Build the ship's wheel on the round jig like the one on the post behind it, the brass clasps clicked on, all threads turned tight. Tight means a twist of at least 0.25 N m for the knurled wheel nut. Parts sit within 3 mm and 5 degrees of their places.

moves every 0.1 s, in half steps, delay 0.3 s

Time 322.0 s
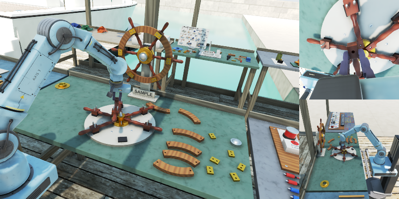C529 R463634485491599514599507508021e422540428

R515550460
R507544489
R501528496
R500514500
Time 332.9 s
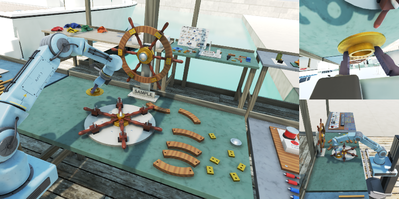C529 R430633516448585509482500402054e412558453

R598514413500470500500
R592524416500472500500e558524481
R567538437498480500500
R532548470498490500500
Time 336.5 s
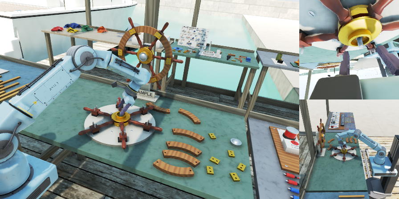C529 R469640482449585486527500404062e437565444

hold
hold
hold
B500498500
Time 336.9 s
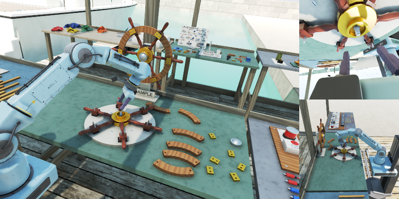C529 R469634482449585486527500404062e436562442

B500490500
B500479500
B500468500
R502500498 B500459500
B500451500
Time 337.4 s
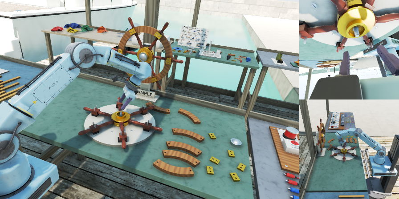C529 R471634481449585485527500404062e437562441

B500444500
B500438500
B500436500
B500436500
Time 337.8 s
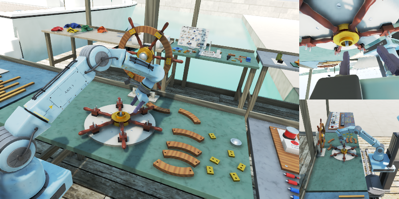C529 R489634474449585486527500404062e453562435

B500437500
B501440500
B501445500
B499451500
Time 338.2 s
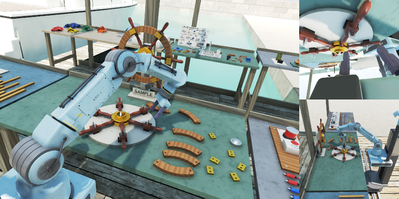C529 R515634465449585486527500404062e479562426

B499459500
B501469500
B501479500
B500490500
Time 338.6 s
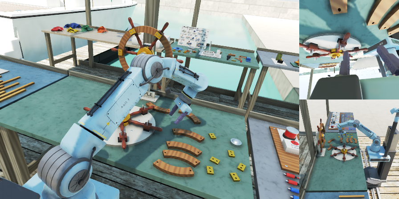C529 R535634458449585486527500404062e502562418

hold
hold
hold
hold
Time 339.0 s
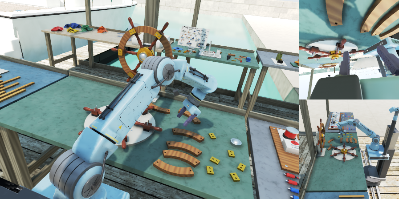C529 R545634454449585486527500404062e512562414

R506494487501508494486
R515490472502518486500
R524494453504530471500
R533508441503542461500
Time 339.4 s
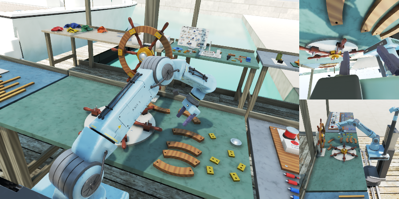C529 R545634454449585486526500403062e511562415

R533528445500550456500
R529552458496550454500
R523570471492548455500
R516576482491538463500
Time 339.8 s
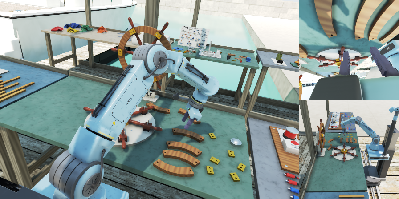C529 R550635444468595499501499400048e505551410

R509574489493526475500
R503556496497512488500
R502534498
R502516500
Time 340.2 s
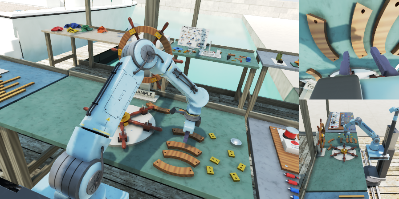C529 R555650438497600501469500405048e495550414

R500506500
R500502500
hold
hold
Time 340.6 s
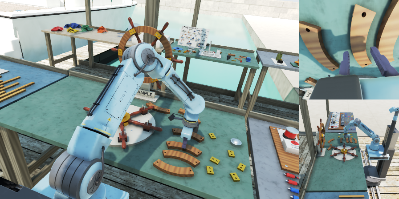C529 R555656438500600500466500406048e495554418

hold
R496504499498500500500
R494510497
R496522497
R498530496500502500500
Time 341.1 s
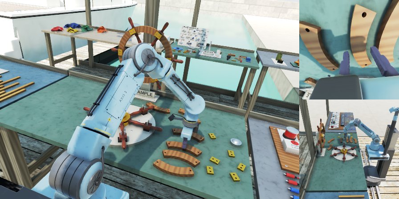C529 R555657438500600500466500406048e495554418

R500524498
R500512498
hold
hold
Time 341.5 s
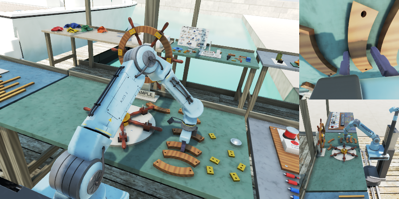C529 R554662437500600499465499406048e496556420

R498500502500500500460
R500500500500500500460
R500500500500500500460
R500500500500500500464
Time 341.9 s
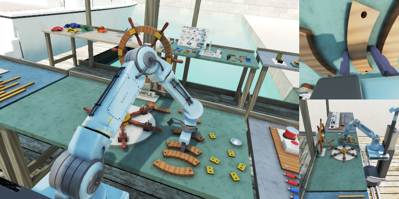C529 R554662437500600499465499406048e497556420

hold
hold
hold
hold
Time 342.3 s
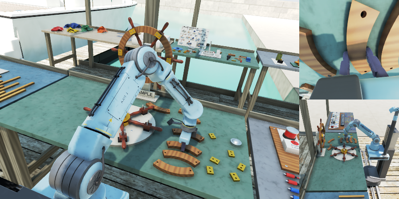C529 R554662437500600499465499406035e497557420

R500482500
R496458502500502500500
R484420518500516500500
R471396538500532500500
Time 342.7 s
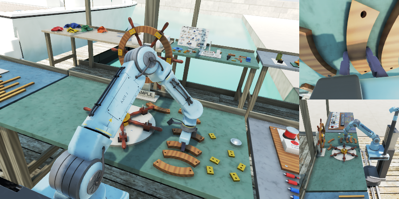C529 R554662437500600499465499406035e497557420

R446410565500548500500
R428444586500560500500
R416472603500568500500
R413490606500570500500e412540552
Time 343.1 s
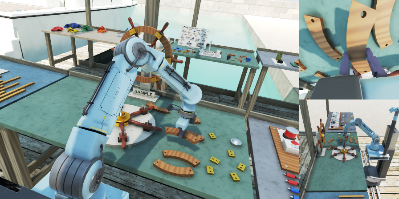C529 R549644443500600499450500413035e488549418

R411502606502568500500e416550551
R412506604502564500500e425552544
R425508588502552500500e440548536
R441514572500538502500
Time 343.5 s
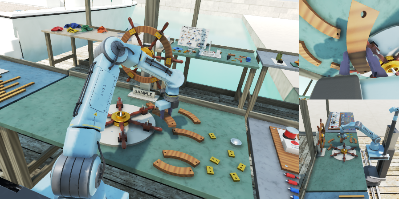C529 R533639461500600499418499443035e469553426

R465520543500522502500
R488522516
R498514502502502500500
R502506500
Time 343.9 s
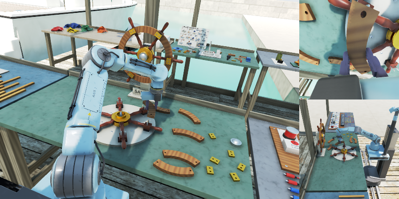C529 R515641482499600499402499482035e456564434

hold
hold
R500500500
hold
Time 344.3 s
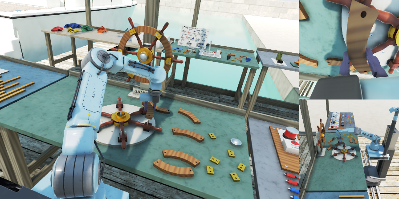C529 R515644483500600500401500484035e454566435

hold
R500502498500498500500
R499506496
R498512496
R498516498
R500518500
R502518500
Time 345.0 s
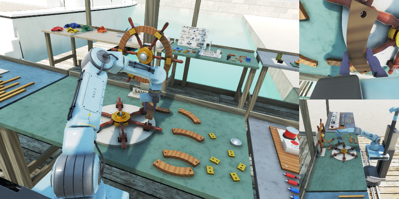C529 R515645482500600500402500483035e454566435

R500514500
hold
R500502500
hold
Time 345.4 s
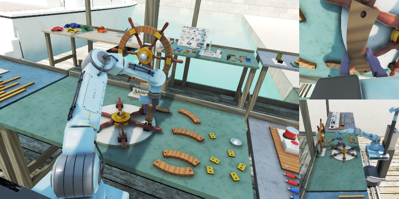C529 R514648482499600500402499483035e454568436

hold
hold
R500508502500498498500
R500516502
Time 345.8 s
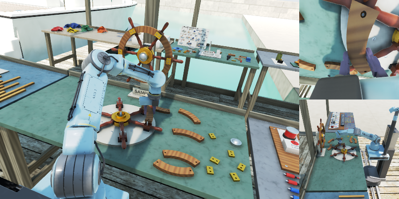C529 R514649482499600500402499483035e454568437

R500514502
R500506500500500500510
R500502500500500500508
hold
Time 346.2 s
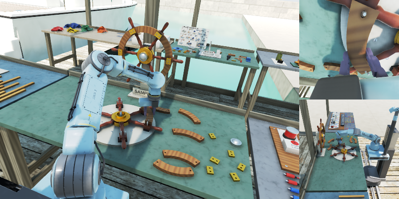C529 R514652483500600500402500482035e454570437

hold
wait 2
R502496500
R504490499
R504480499
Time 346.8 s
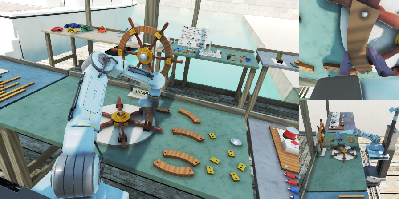C529 R514652483500600500402500482043e454570438

R510470497500496500500
R546460482500476500500
R590458464500454500504
R617472453500438500500
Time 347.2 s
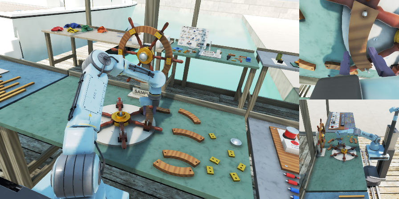C529 R515649482500600500402500481043e455569437

R623490450498428500500
R623504450498426500500
R621516450500426502500
R603540457500434500500
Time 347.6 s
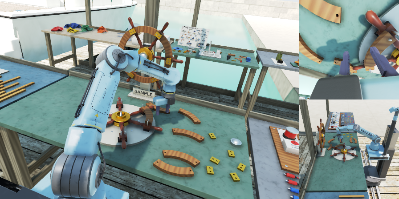C529 R535642475500600500415500447047e469563433

R579560468500448500500
R544560482500468500500
R519546492500488500500e517528508
R504528498
